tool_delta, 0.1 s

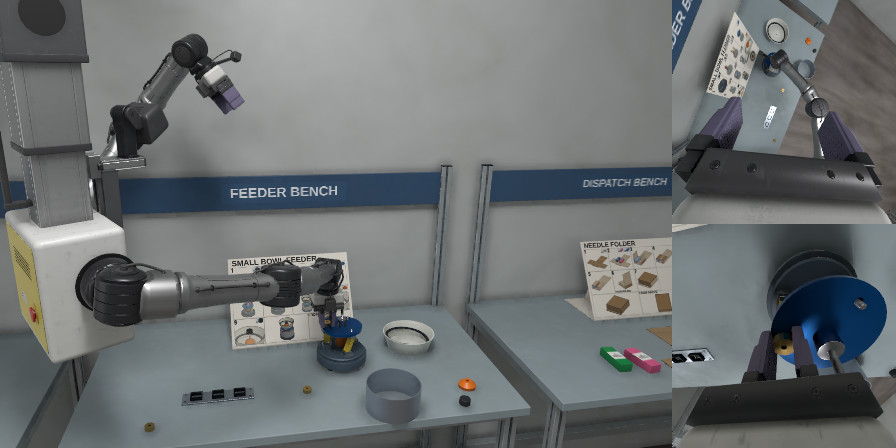R -16 781 1508, 0 100 0, 97 0 26, 22. L -282 118 1485, 59 80 9, 41 -20 -89, 94. Base. Camera 922, 0 29 96, 100 -2 0

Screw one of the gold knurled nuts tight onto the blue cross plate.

R500500501500500509515 L500500500 B500500500
